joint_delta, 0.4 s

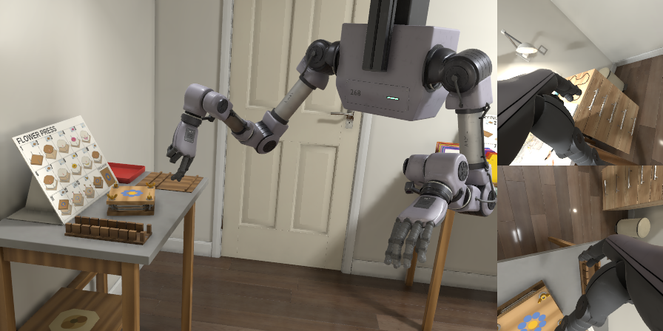R joints 11 29 115 25 -104 -71, 459 -451 203, 18 -66 -73, 32 74 -59, 96, tips 15 -12 123, 26 106 124, 5 106 126, -11 40 66, -27 38 60. L joints -14 11 133 0 -69 0, 419 324 179, 23 18 -96, -97 9 -22, 96, tips 15 12 123, 26 -105 124, 5 -106 125, -16 -106 122, -40 -102 103. Torso joints 545. Base. Camera 1273 694 606, -68 -68 -28, -72 69 6

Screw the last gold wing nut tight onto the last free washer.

done
